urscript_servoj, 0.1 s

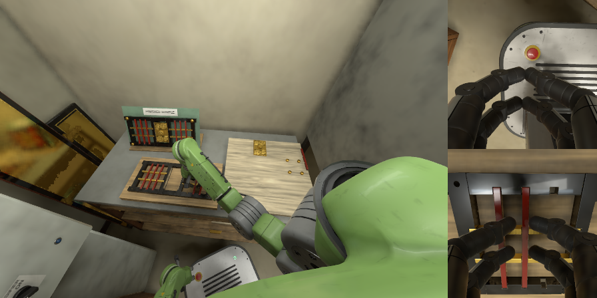R joints -23 -11 65 56 125 142 84, 471 -31 827, 0 1 -100, 45 89 1, 12, tips 19 -14 145, 18 15 146, -18 14 146, -18 -17 146. L joints -27 -30 -4 92 19 -68 136, 159 157 492, 0 0 -100, 0 -100 0, 0, tips 18 9 146, 18 -4 146, -18 -6 146, -18 7 146. Torso joints 655. Base. Head -22 50. Camera 102 -28 1497, 59 -24 -77, -38 -92 0
servoj([-0.3985, -0.1937, 1.1396, 0.9761, 2.1793, 2.4810, 1.4716]) # right
rq_move(230) # right
set_thumb([0.019, -0.014, 0.145]) # right
set_index([0.018, 0.015, 0.146]) # right
set_middle([-0.018, 0.014, 0.146]) # right
set_ring([-0.018, -0.017, 0.146]) # right
servoj([-0.4780, -0.5269, -0.0772, 1.6098, 0.3235, -1.1812, 2.3720]) # left
rq_move(255) # left
set_thumb([0.018, 0.009, 0.146]) # left
set_index([0.018, -0.004, 0.146]) # left
set_middle([-0.018, -0.006, 0.146]) # left
set_ring([-0.018, 0.007, 0.146]) # left
set_torso([0.655])
set_base([0.000, 0.000, 0.0000])
set_head([-0.3914, 0.8786])

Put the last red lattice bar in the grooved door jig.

servoj([-0.3384, -0.2611, 1.2240, 0.9777, 2.1369, 2.5310, 1.3721]) # right
rq_move(225) # right
set_thumb([0.019, -0.015, 0.146]) # right
set_middle([-0.018, 0.015, 0.146]) # right
set_ring([-0.018, -0.016, 0.146]) # right
servoj([-0.4798, -0.5270, -0.0771, 1.6100, 0.3232, -1.1814, 2.3739]) # left
set_thumb([0.018, 0.006, 0.145]) # left
set_index([0.018, -0.001, 0.145]) # left
set_middle([-0.018, -0.003, 0.144]) # left
set_ring([-0.018, 0.003, 0.144]) # left
set_base([0.000, 0.000, 0.0001])
